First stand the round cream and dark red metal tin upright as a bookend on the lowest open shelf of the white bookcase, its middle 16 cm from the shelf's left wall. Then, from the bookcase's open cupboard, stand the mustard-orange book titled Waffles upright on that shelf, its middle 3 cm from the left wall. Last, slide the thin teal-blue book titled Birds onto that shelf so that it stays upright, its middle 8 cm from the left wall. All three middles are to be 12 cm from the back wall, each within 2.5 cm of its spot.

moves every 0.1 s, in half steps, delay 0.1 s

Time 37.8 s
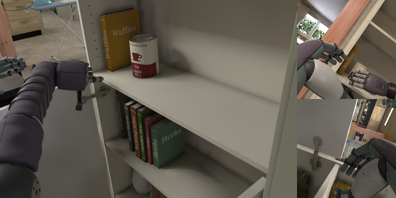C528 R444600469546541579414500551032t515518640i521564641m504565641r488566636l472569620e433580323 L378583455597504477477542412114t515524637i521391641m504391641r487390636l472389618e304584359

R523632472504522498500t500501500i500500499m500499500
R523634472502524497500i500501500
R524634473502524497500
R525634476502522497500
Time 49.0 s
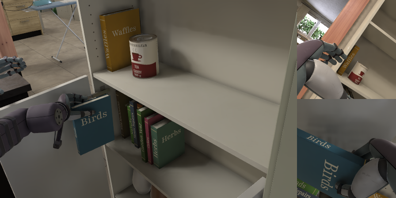C528 R433618459564541566427506568014t517528639i520557641m505555641r488554635l472554621e401586317 L378583455597504477477542412114t515524637i521391641m504391641r487390636l472389618e304584359

R482356512e510492517
R487354515502504497500e508490530
R489354515e507488537
R488356516502504497500e509488546
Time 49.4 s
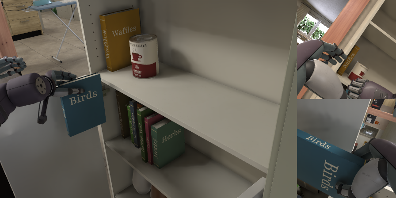C528 R429595461565540565428507569014t517527639i520557640m505556641r488554635l472554621e402585320 L378582455597504477478542412114t515524637i521391641m504391641r487390636l472389618e304584359

R488356516e513486554
R488356516502504497500
R488360513
R491370513502504497500
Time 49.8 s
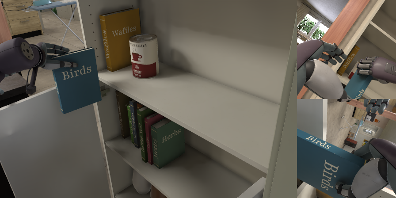C528 R427573464567539563429508570014t517528639i520557640m505556641r488554635l472554621e405583330 L378583455597504477478542412114t515524637i521391641m504391641r487390636l472389618e304584358

R494396508
R496424505
R497454500t497524492i500485494m500492496
hold
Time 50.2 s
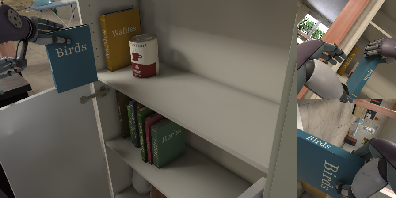C528 R426557466568538562430508571014t517528639i520557640m505556641r488554635l472554621e407582339 L378583455597504477478542412114t515524637i521391641m504391641r487390636l472389618e304584358

hold
hold
hold
hold
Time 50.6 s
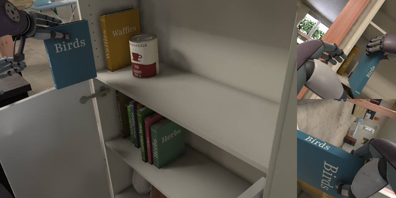C528 R425556466568538563430508571014t516527639i522557640m505556641r488555635l472554621e407582339 L378583455597504477477542412114t515524637i521391641m504391641r487390636l472389618e304584359

hold
hold
Rt496525491i498486494
hold
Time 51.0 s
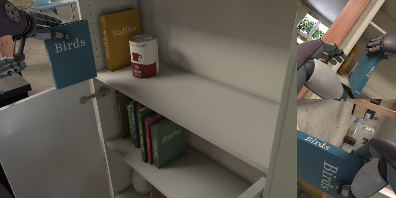C528 R425556466568538563430508571014t516527639i522557640m505556641r488555636l472554621e407582339 L378583455597504477477542412114t515524637i521391641m504391641r487390636l472389618e304584359

hold
R510498503
R522500511
R543502529
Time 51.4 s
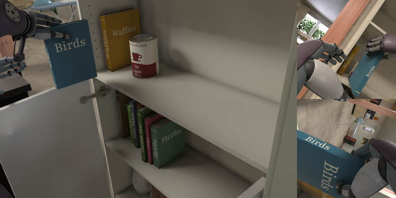C528 R426556466568538563430508571014t516527639i521557640m504556641r488555636l472554621e407582340 L378583455597504477477542412114t515524637i521391641m504391641r487390636l472389618e304584359

R562504545502498501500
R578506559
R591506566
R596506569503498500500
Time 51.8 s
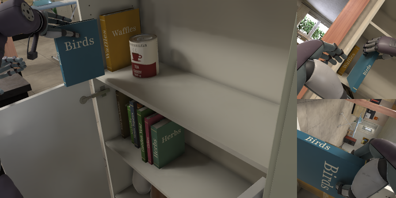C528 R435557474568538563430508571014t516527639i521557640m504556641r488555636l472554621e413581347 L378583455597504477478542412114t515524637i521391641m504391641r487390636l472389618e304584358

R596506569
R588508563
R576510555
R552514538
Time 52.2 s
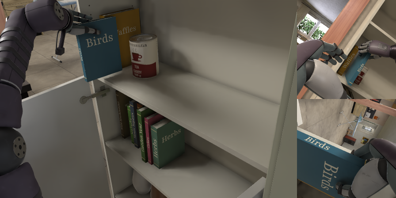C528 R450559485568537564429507571014t516527639i521557640m504556641r488555636l472554621e421581357 L378583455597504477478542412114t515524637i521391641m504391641r487390636l472389618e304584358

R530516519
R511512505
hold
hold
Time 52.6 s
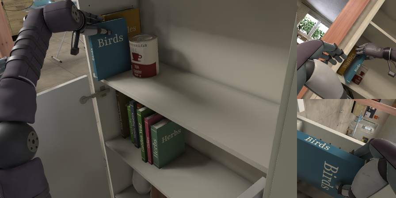C528 R455561489567537564429507570014t516527639i521557640m504556641r488555636l472554621e422581359 L378583455597504477477542412114t515524637i521391641m504391641r487390636l472389618e304584358

hold
R501500498t497519494i499489496m500494497r500497499
Rt499506499i500496499m500498499r500499500
Rt500499500i500501500m500501500r500501500l500501500
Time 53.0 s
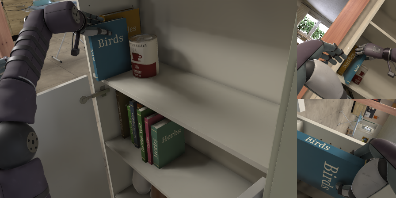C528 R455561489567537564429507570014t516527639i521557640m504556641r487555636l472554621e422581359 L378583455597504477477542412114t515524637i521391641m504391641r487390636l472389618e304584358

R500500497t500497500i500503500m500503500r500503500l500504500
R495506489t500496500i500505500m500505500r500504500l500506500
R485514479t499492500i500509500m500509500r500510500l500514500
R470528466t500494500i500505500m500507500l500511500
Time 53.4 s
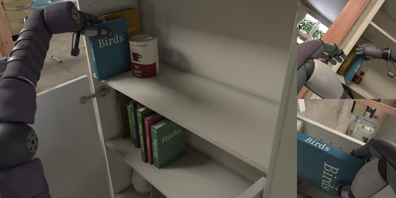C528 R455562489567537564429507570024t516522640i521562641m504560641r487559636l472560621e422581357 L378583455597504477477542412114t515524637i521391641m504391641r487390636l472389618e304584358

R454540454499500502500t500497500
R443550446
R437552444
R438554443499500502500t500501500
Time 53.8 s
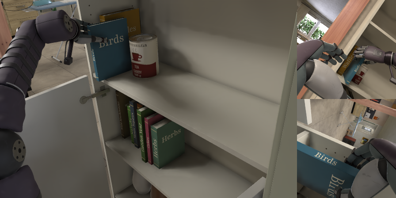C528 R448568482567537564429507570033t515518640i521565641m504566641r487566636l472569621e417580346 L378583455597504477477542412114t515524637i521391641m504391641r487390636l472389618e304584358

R445556443499500504500
R471558444500498510500
R502558450502496514500e502502435
R531546471502496514500e525498459
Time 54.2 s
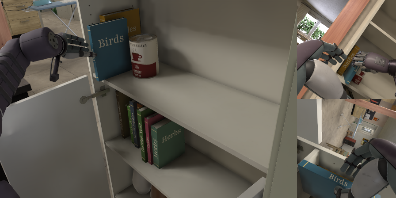C528 R439578474565539565428505570032t515519640i521565641m504566641r487566636l472569621e412581334 L378583455597504477477542412114t515524637i521391641m504391641r487390636l472389618e304584359

R546530494500496510500e535494489
R552514518
R554506531
R555500537
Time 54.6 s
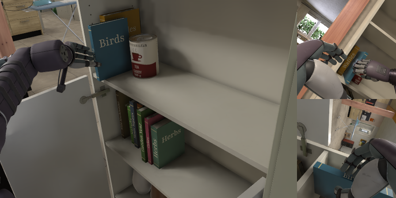C528 R446583473562542566427501568032t515519640i521565641m504566641r487566636l472569621e418580334 L378582455597504477477542412114t515524637i521391641m504391641r487390636l472389618e304584359

R555498540
R555498540
R555498540502500501500
R549498535
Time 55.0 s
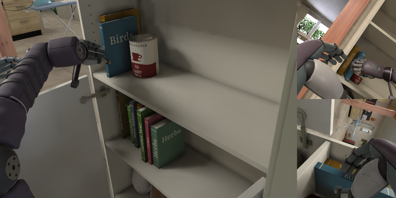C528 R454583480562543566427501568032t515519640i521565641m504566641r487566636l472569621e425579341 L378583455597504477478542412114t515524637i521391641m504391641r487390636l472389618e304584358

R542498528
R525498516
hold
R496498492
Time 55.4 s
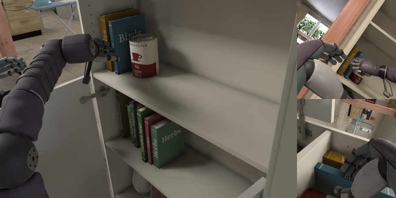C528 R460583485562543566427500568032t515519640i521565641m504566641r487566636l472569621e429579345 L378583455597504477478542412114t515524637i521391641m504391641r487390636l472389618e304584358

R482500480
R462504457
R446510434
R437512417
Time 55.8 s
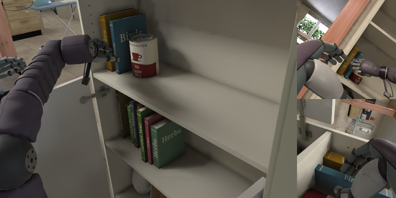C528 R457584481562542566427500568032t515519640i521565641m504566641r487566636l472569621e425579339 L378583455597504477477542412114t515524637i521391641m504391641r487390636l472389618e304584358

R437516413
R450514426
R464512447
R481506469
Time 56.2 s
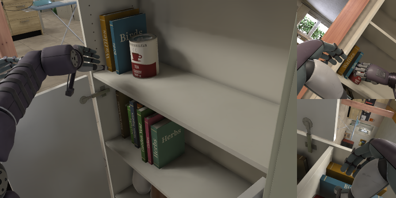C528 R447586469562542567427500568032t515519640i521565641m504566641r487566636l472569621e418580327 L378583455597504477477542412114t515524637i521391641m504391641r487390636l472389618e304584359

hold
hold
hold
hold
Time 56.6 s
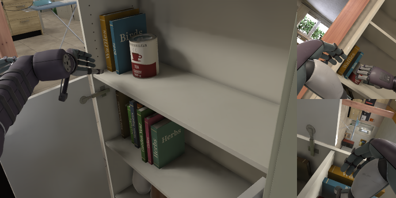C528 R446587466562542566427500568032t515519640i521565641m504566641r487566636l472569621e417581325 L378583455597504477477542412114t515524637i521391641m504391641r487390636l472389618e304584359

R501494486t500488500i500512500m500511500r500512500l500511500
R502486470t500478500i500522500m500519500r500522500l501518501
R501474444t500468500i500528501m500527500r500531500l500532499e490510459
R502466425t500472499i500527500m500531500r501524501l500531496
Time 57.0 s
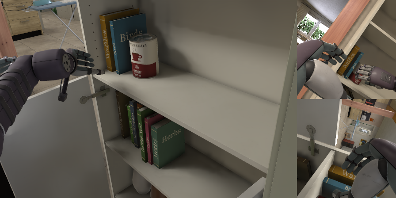C528 R446586464562542566427500568065t515502640i521583641m504581641r487584636l473585622e416581323 L378583455597504477477542412114t515524637i521391641m504391641r487390636l472389618e304584359

R502466425t500481497i500520499r500518499
R503474438t500490497i500512499m500512499r500512499
R503484462m500504499l500501500
Ri500502500r500503500
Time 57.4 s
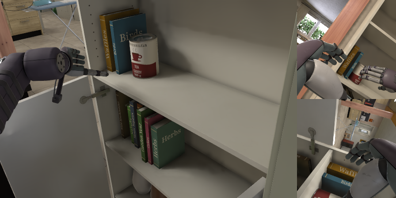C528 R446581453561542567427500568114t515476637i521608641m504608641r487609636l472611618e415583315 L378582455597504477477542412114t515524637i521391641m504391641r487390636l472389618e304584359

hold
hold
hold
hold
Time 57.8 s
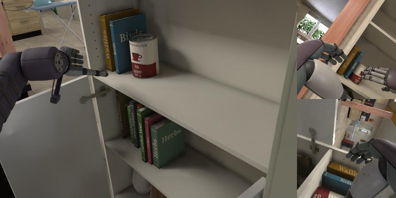C528 R446580452562542566427500568114t515475637i521609641m504609640r487610636l472610619e415583314 L378583455597504477477542412114t515524637i521391641m504391641r487390636l472389618e304584359

hold
hold
hold
hold
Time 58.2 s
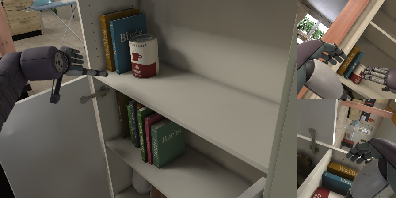C528 R446580452562542566427500568114t515475637i521609641m504609640r487610636l472610619e415583314 L378582455597504477477542412114t515524637i521391641m504391641r487390636l472389618e304584359

hold
hold
hold
hold
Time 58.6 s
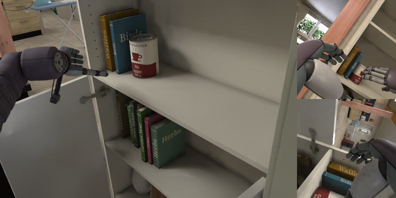C528 R446580452562542566427500568114t515475637i521609641m504609640r487610636l472610619e415583314 L378582455597504477477542412114t515524637i521391641m504391641r487390636l472389618e304584359

hold
hold
hold
hold
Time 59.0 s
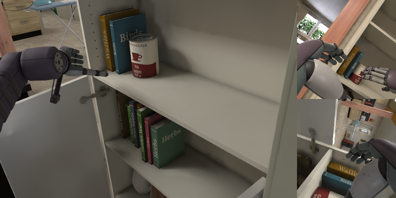C528 R446580452562542566427500568114t515475637i521609641m504609640r487610636l472610619e415583314 L378582455597504477477542412114t515524637i521391641m504391641r487390636l472389618e304584359

hold
hold
hold
hold
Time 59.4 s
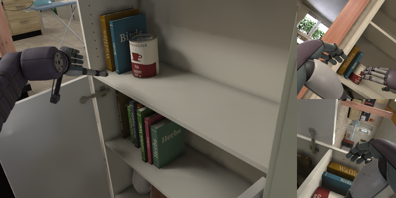C528 R446580452562542566427500568114t515475637i521609641m504609640r487610636l472610619e415583314 L378582455597504477477542412114t515524637i521391641m504391641r487390636l472389618e304584359

hold
hold
hold
hold
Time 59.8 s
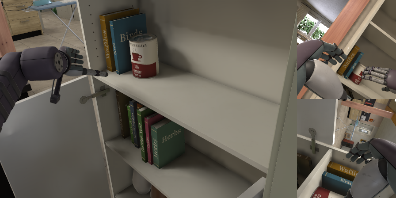C528 R446580452562542566427500568114t515475637i521609641m504609640r487610636l472610619e415583314 L378582455597504477477542412114t515524637i521391641m504391641r487390636l472389618e304584359

hold
hold
hold
hold
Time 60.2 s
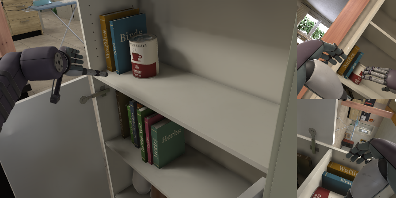C528 R446580452562542566427500568114t515475637i521609641m504609640r487610636l472610619e415583314 L378582455597504477477542412114t515524637i521391641m504391641r487390636l472389618e304584359

done
